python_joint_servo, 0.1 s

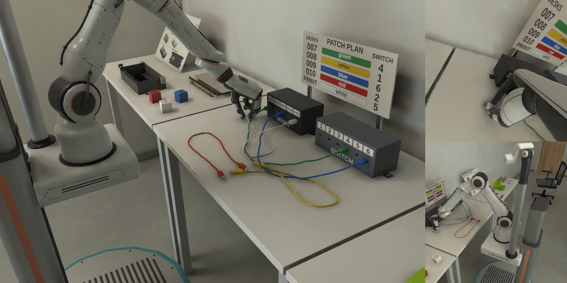R joints -14 29 111 -79 21 105, 690 113 21, 6 13 -99, 90 -44 0, 0, tips 22 49 176, 24 79 178, 9 61 97, -14 57 87, -30 57 78. Torso joints 488. Base. Camera -31 -1128 663, 36 81 -47, 89 -44 -7
arm.servo_j([-0.240, 0.508, 1.946, -1.384, 0.361, 1.835])
arm.gripper.move(0.000)
arm.move_thumb(0.022, 0.049, 0.176)
arm.move_index(0.024, 0.079, 0.178)
arm.move_middle(0.009, 0.061, 0.097)
arm.move_ring(-0.014, 0.057, 0.087)
arm.move_little(-0.030, 0.057, 0.078)
torso.move(0.488)
base.move(0.000, 0.000, 0.000)

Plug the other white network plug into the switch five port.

arm.servo_j([-0.240, 0.508, 1.946, -1.389, 0.361, 1.840])
arm.move_thumb(0.022, 0.060, 0.173)
arm.move_index(0.025, 0.069, 0.174)
arm.move_middle(0.009, 0.061, 0.093)
arm.move_ring(-0.014, 0.058, 0.083)
arm.move_little(-0.030, 0.058, 0.075)
